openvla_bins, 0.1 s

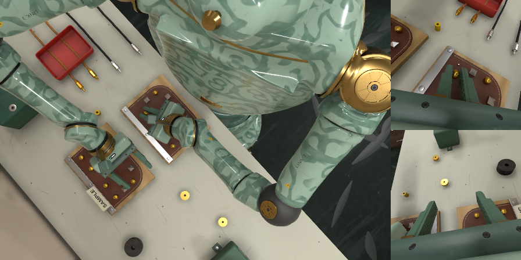R -160 121 982, 54 61 58, -72 69 -6, 70. L -147 -50 1078, -68 -28 68, 46 -88 10, 14. Base. Camera 1125, -1 -10 -99

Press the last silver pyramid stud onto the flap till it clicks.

128 128 128 128 128 128 163 128 127 128 128 128 128 0 128 128 128
